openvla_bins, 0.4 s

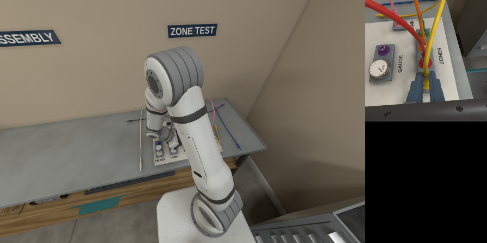R 19 127 712, 69 40 60, 21 69 -69, 10. Base. Head -13 46. Camera 675, 0 -70 -72

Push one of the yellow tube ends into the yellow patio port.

128 131 131 128 128 128 0 128 128 128 128 128
